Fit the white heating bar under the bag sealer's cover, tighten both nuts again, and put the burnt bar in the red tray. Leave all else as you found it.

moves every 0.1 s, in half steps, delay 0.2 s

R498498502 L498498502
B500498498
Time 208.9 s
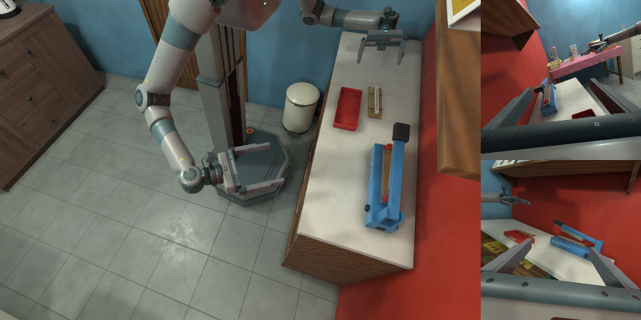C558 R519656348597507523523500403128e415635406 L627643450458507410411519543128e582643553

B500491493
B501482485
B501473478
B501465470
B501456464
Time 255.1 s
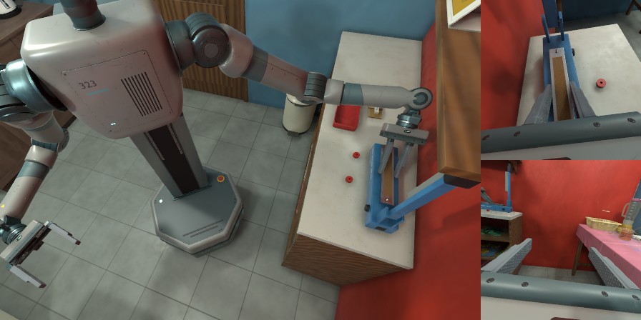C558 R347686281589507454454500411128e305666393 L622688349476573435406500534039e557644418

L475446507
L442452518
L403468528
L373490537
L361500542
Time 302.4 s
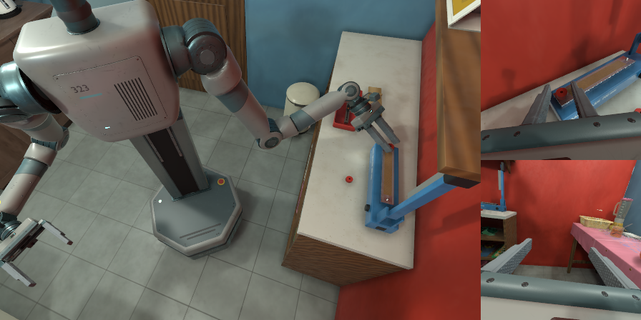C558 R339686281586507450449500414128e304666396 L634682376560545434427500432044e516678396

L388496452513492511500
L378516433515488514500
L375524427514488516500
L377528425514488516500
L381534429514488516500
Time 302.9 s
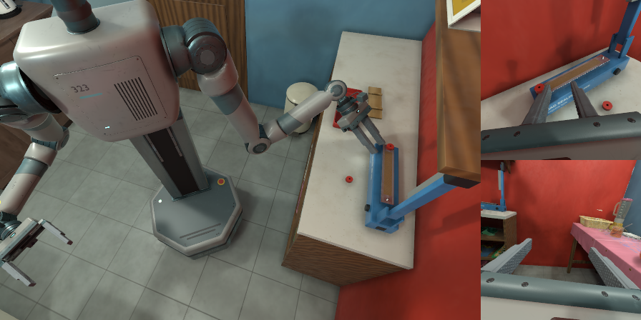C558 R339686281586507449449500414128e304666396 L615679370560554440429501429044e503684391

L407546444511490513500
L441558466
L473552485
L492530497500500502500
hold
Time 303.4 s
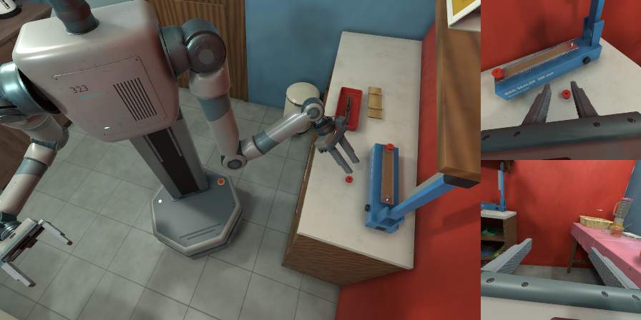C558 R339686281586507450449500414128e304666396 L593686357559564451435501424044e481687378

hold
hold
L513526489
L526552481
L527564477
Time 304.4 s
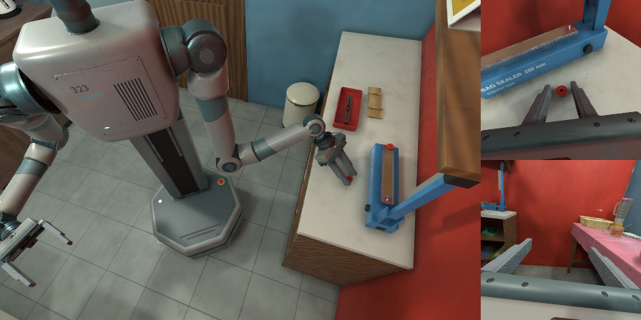C558 R339686281586507450449500414128e304666395 L595702352558565451435500424044e478687375

hold
L500500500500500500460
L500500500500500500460
L500500500500500500460
L500498502500500500490
L500490502500500500490
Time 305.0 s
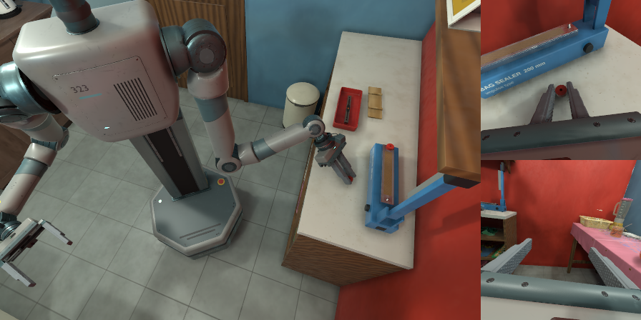C558 R339686281586507450449500414128e304666395 L595703352558565451435500424024e477687375

L500472502500500500490e512500505
L502444496e526498501
L507414489
L517402472
L530406447
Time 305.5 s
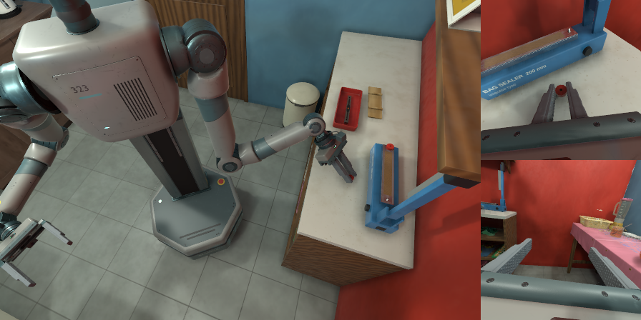C558 R339686281586507450449500414128e304666396 L595698352558565451436500424024e479687375

L542430424
L548458410e557474440
L545480414e540478448
L538490430e526482459
L525494454e517486472
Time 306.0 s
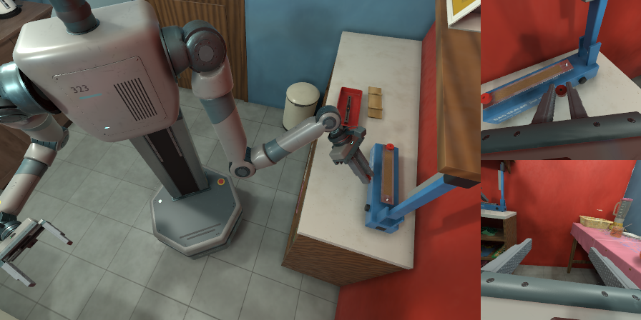C558 R339686281586507450449500414128e304666396 L602681340558565451435500424024e492683365

L512496477e508492485
Le503498494
hold
hold
hold
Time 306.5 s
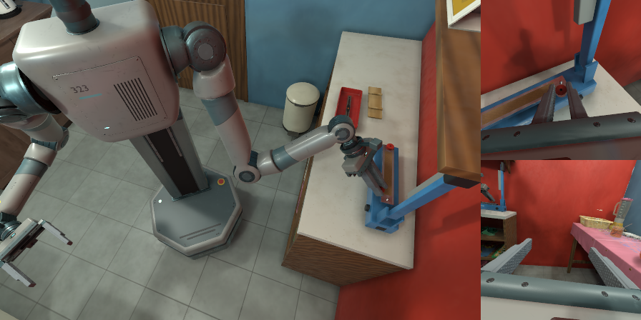C558 R339686281586507450449500414128e304666395 L607680330558565451435500424024e496680359

L520502486
L537504472
L542506466
L533508475
L518508486
L506508497
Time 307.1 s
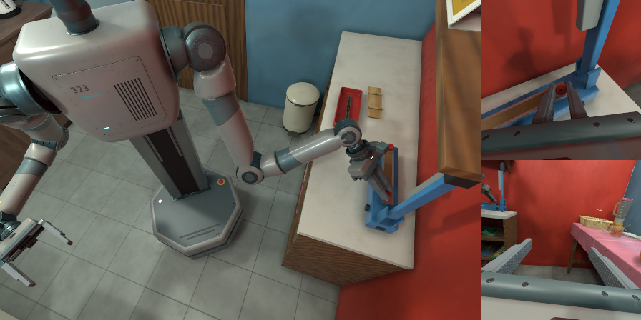C558 R339686281586507450449500414128e304666396 L611681326558565451435500424024e500679357

L500506502
L500506502
hold
L502504500
hold
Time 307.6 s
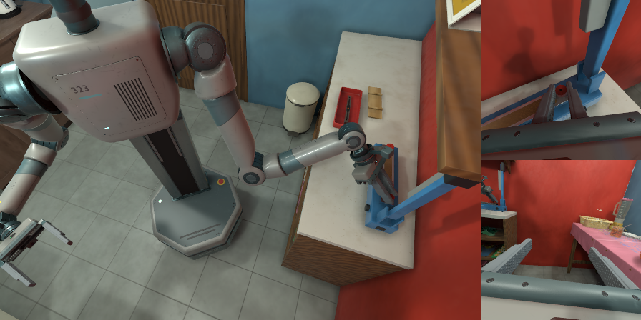C558 R339686281586507450449500414128e304666396 L614683324558565451436500424024e500678356

L500502502
hold
hold
L500500502500498500510
L500500502500498500506
hold
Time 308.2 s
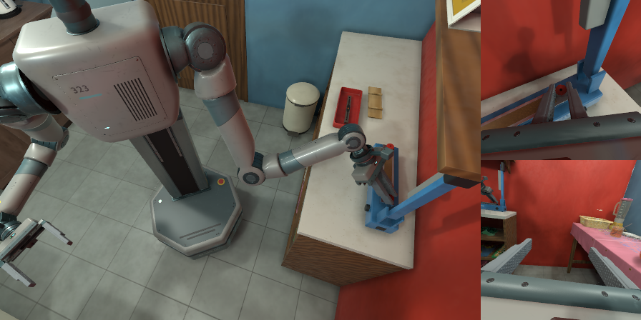C558 R339686281586507450449500414128e304666396 L614683324558565451435500424024e500678356

hold
L500498502493498493500
L502498500484494482500e457514510
L500500500475488469500
L500498500468484458500
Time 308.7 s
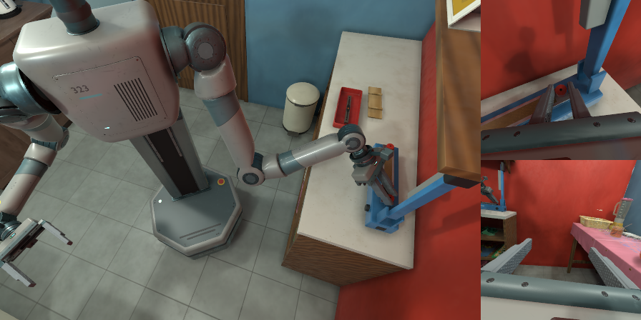C558 R339686281586507450449500414128e304666396 L614684323559564451436500423030e499679356

L498498502465480452500
L499496506465480448500
L497498508469480451500
L497498510476484459500
L494500503483488472500
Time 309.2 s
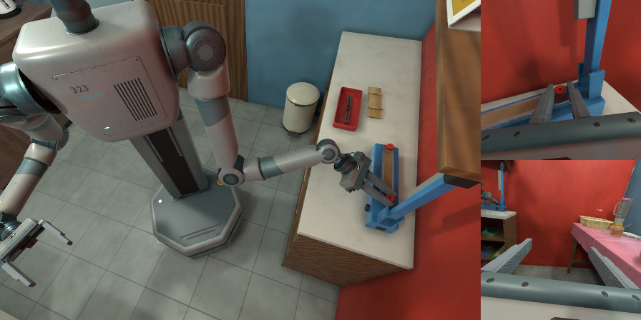C558 R339686281586507450449500414128e304666396 L614683323579532448445500416030e480683359

L491498491
L506498477
L540498466498500498500
L569498453e574492482
L588498445e591488479
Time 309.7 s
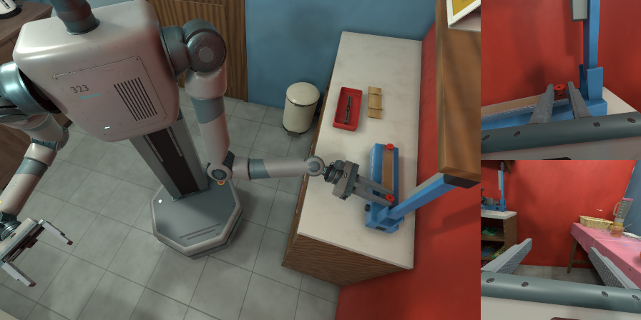C558 R339686281586507450450500414128e304666395 L614683323588510453453500412031e471685365

L579498460e584488489
L559498492
L516498524
L463496546
L422498558
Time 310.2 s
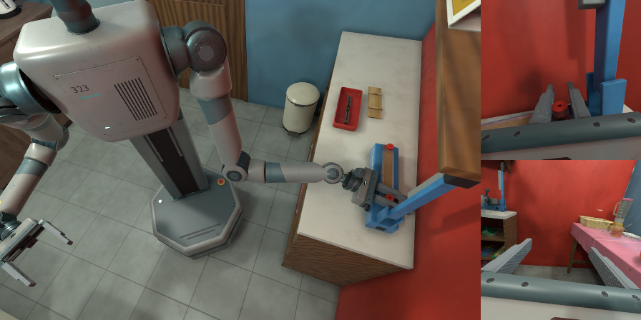C558 R339686281586507450449500414128e304666396 L629684316587509452452500412030e487684363

L401496564
L411496547
L436496511
L484498480
L537500456
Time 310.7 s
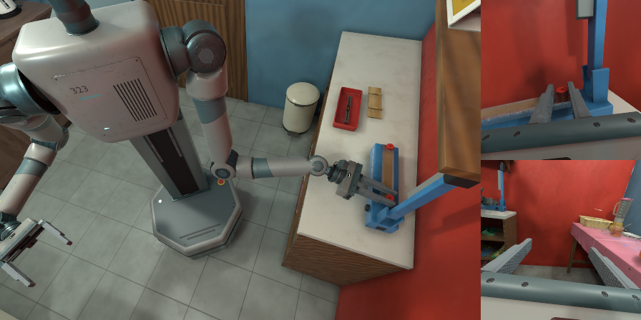C558 R338686281586507449449500414128e304666396 L615684324587509452452499412031e473686368

L580500448
L601500440
L591500455
L565498491e569494509
L518498524e521504528
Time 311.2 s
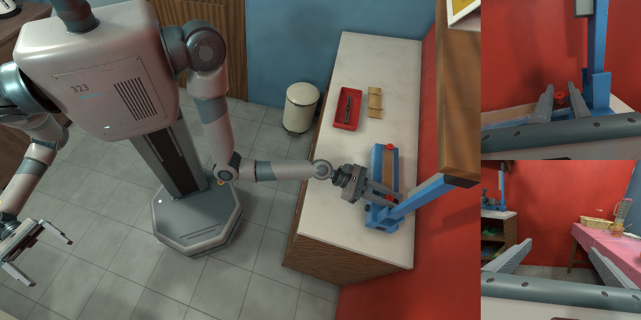C558 R339686281586507450450500414128e304666395 L622683319588509453453500412031e480684363

L463498546e464514534
L422498558e420518534
L401498566e401518544
L411496547e412512533
L436498511e435502509
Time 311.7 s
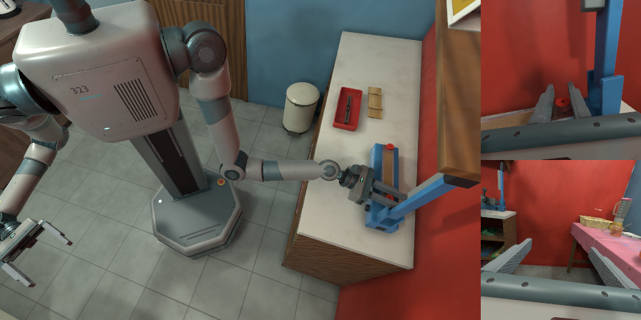C558 R339686281586507449449500414128e304666396 L623684320587509452452499412031e481685365

L484498480e482496480
L537502456e536492466
L582500450e580488464
L603500442e604484467
L591498457e594484482
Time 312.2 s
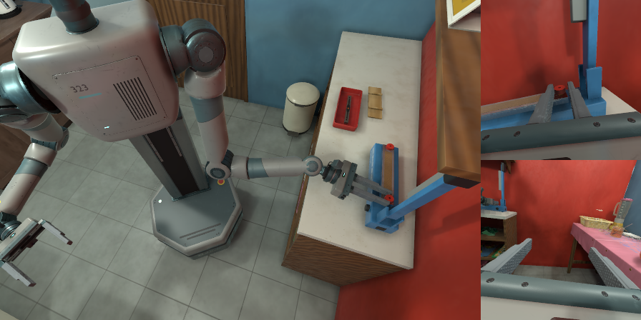C558 R339686281586507450450500414128e304666395 L614683323588509453453500412030e471686366

L564498489
L518498520
L468498539
L431498547
L412498555
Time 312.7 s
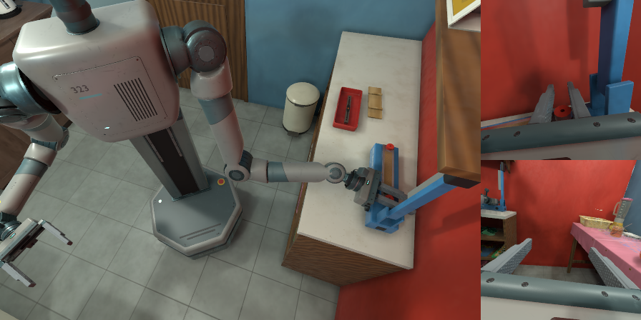C558 R339686281586507449449500414128e304666396 L630684316587509452452500412031e488684364

L425498548
L454498533
hold
hold
hold
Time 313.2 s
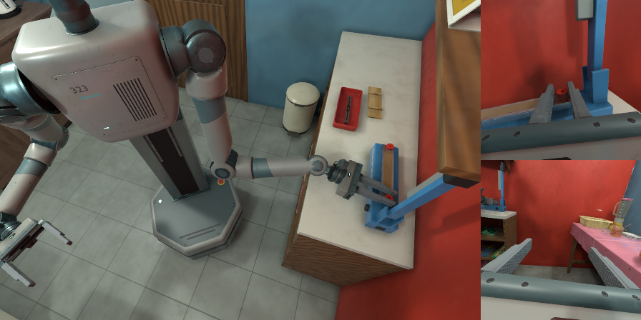C558 R338686281586507449449500414128e304666396 L616683324587509452452499412031e474686368

L501500510
L498500504
L489500491
L500500478
L534498465
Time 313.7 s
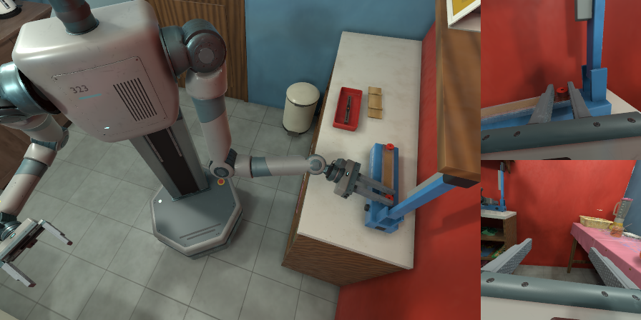C558 R339686281586507450449500414128e304666396 L615683324587509452452499413031e473686369

L567498459
L586500449
L580500462
L557500490
L518498518
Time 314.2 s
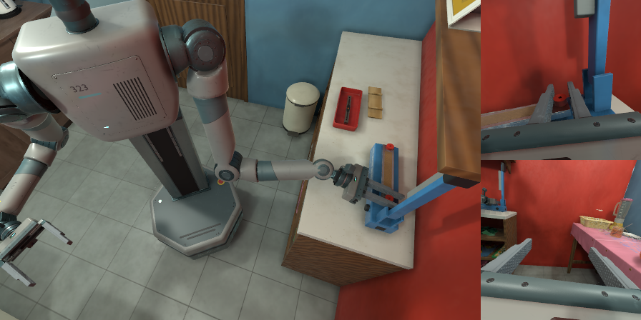C558 R339686281586507450450500414128e304666395 L623683319588509453453500412030e480684363

L472498535e473512529
L439498544
L420498552
L431498541504500504500
L456498522508500515500
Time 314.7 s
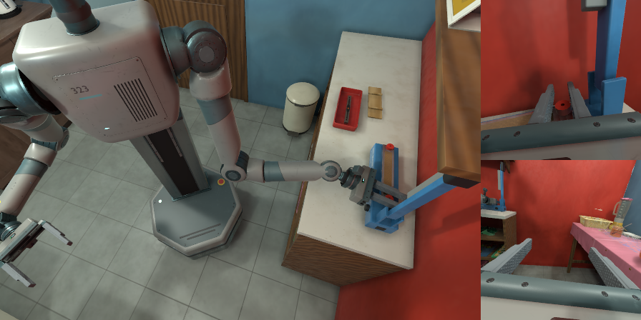C558 R339686281586507449449500414128e304666396 L625683319587509452452500412031e483685364

L481500506514498524500
L496500500515498528500
L498504500512498523500
L500502502507498515500
hold
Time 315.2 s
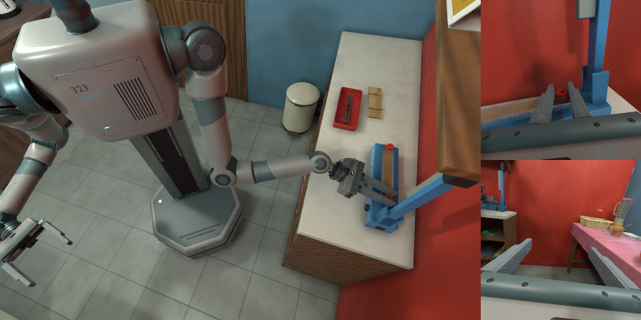C558 R339686281586507450449500414128e304666395 L616683323586520454453500412030e475683356

hold
hold
hold
L502498502500500500470
hold
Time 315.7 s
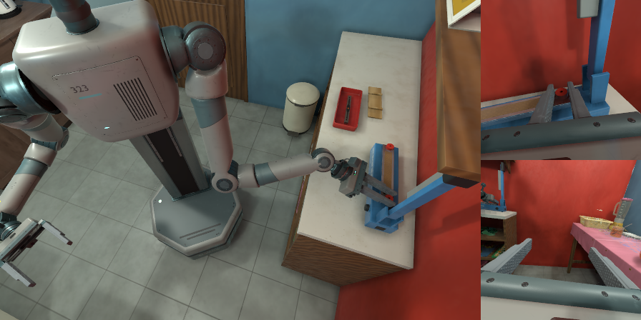C558 R339686281586507450449500414128e304666396 L616684323585529455453500411030e476681351

hold
hold
L500498500500510500500
L500498498500528500500
L498498496500546500500
L496498496500556500500
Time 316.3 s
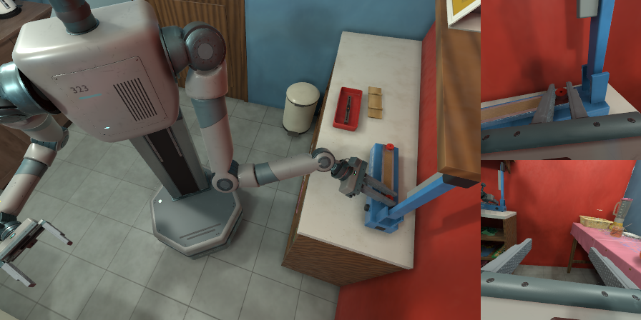C558 R339686281586507450449500414128e304666396 L616684323584529454452500413024e476681352

L496498496500558500500
L494498497500556500500
L492498499502556500500
L492498499502556498500
L492498499502556498500
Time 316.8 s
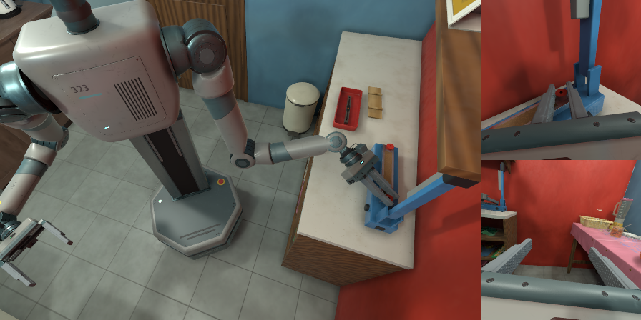C558 R339686281586507450449500414128e304666396 L615684321558529424421499439025e492686378

L492498499500554500500
L494498501500544500500
hold
hold
hold
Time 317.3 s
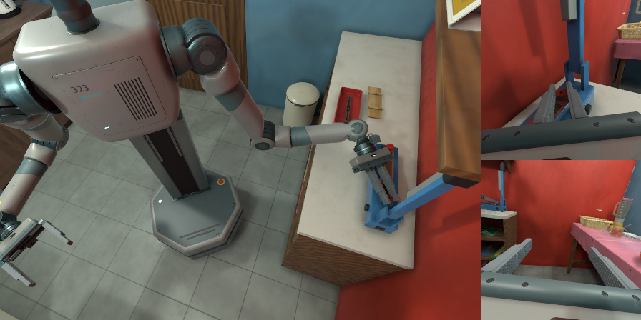C558 R339686281586507450449500414128e304666395 L614684321526528408404499473023e513680395

hold
L500498504502504500513
hold
hold
L498500502500502500500
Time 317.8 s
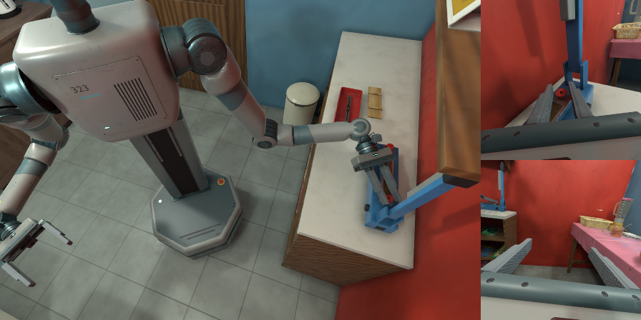C558 R339686281586507450449500414128e304666395 L614684321524529407403500475036e515679396

L497496506500504500500
L496490518500508500500
L494476542500516500500
L487460567498526498500
L469438567496526496500
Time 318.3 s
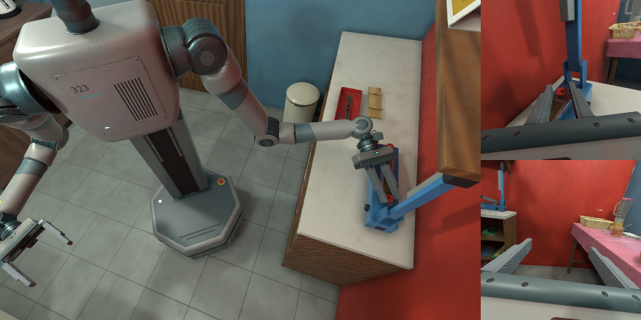C558 R339686281586507450449500414128e304666395 L614683323521529407402500478036e517678397

L442416540495518489500
L417404503493506485500
L402400476492498483500
L401398462490492483500
L404398456490488483500
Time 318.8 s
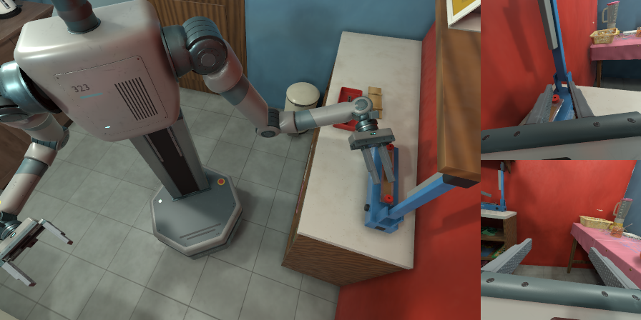C558 R339686282586507449449500414128e304666396 L603668332510526404401506491036e518676407

L419396445490484481500e433532453
L441390433488480479500e451524431
L468386420488476477500e473514411
L493384413490472477500e493504397
L509384410492470477500e504494382
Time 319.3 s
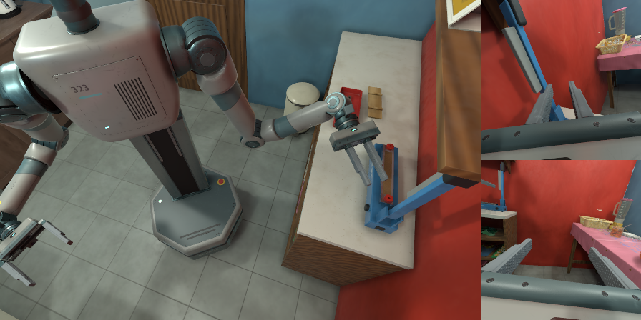C558 R339686281586507449449500414128e304666396 L586645320525517405404519478036e503683400

L515384411494468477500e510488370
L517384411497466476500
L515386413497466476500
L512396421498468478500
L511410435498474482500
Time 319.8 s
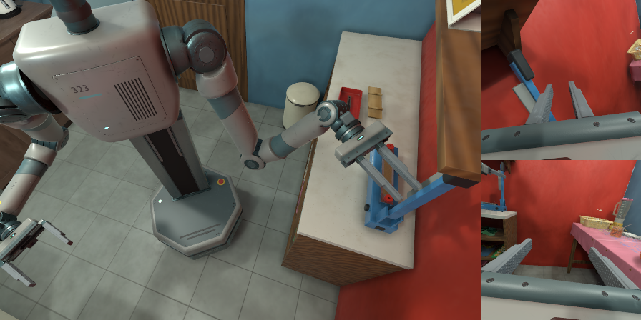C558 R339686281586507450449500414128e304666396 L587622302547508412415533458036e503682374

L507436456499482488500
L504464480
L502488496500496498500
L502498502
hold
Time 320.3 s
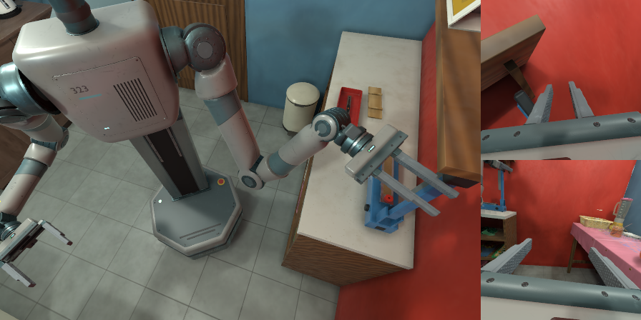C558 R339686281586507450449500414128e304666396 L589605288562500422429542444036e503676351

hold
L536498498500500500464
L572496502500498498500
L590488542502496496500e571484534
L583484589505492492500e574492562
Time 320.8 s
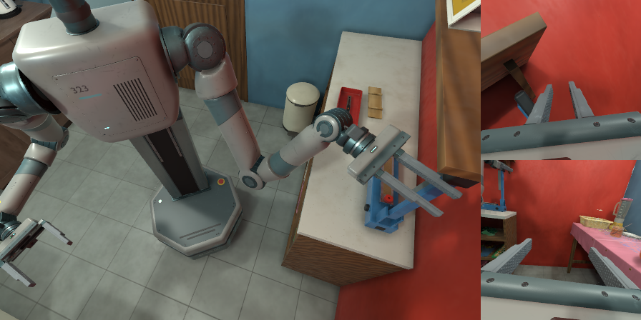C558 R339686281586507450449500414128e304666396 L592605288563500422429542443021e503675351

L569482630509488491500e567502585
L559488645509486489500e555506594
L555498648511486489500e542506601
L555512648513486491500e531508606
L555526647517486494500e523506607
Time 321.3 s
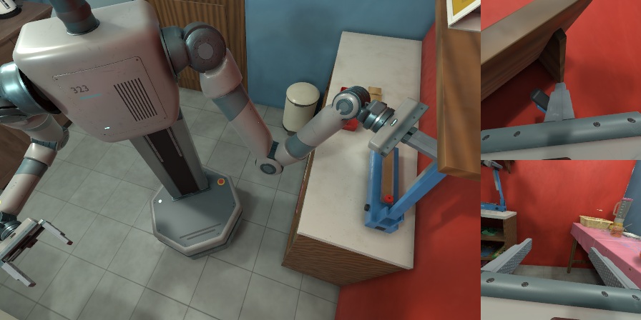C558 R339686281586507450449500414128e304666396 L609603309568500427436549441000e518674363

L555540645518486498500e517504606
L552556638524486504500e513502606
L548572634527486509500
L545586627531488513500
L542596621533488515500
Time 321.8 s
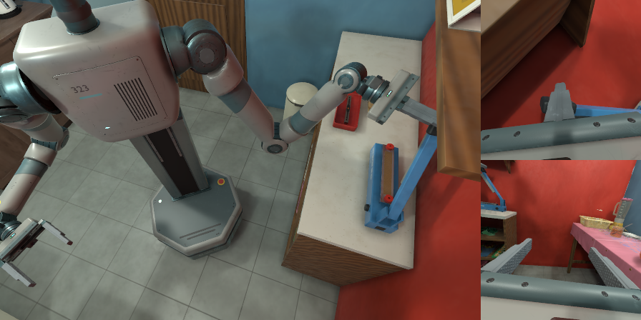C558 R339686281586507450449500414128e304666395 L621611340575509434443559443000e523675387

L541608611534488520500
L536618602534488520500
L531626590532490521500
L526626575530492521500e482498554
L518610556526492519500e485498543
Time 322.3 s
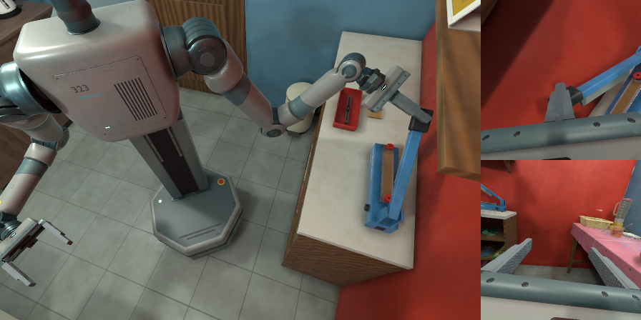C558 R339686281586507450449500414128e304666396 L630634365577533446439564453000e522674406

L512588539521494514500
L506562523515496510500
L504548517511498507500
L505542513509498507500
L505546515507498509500
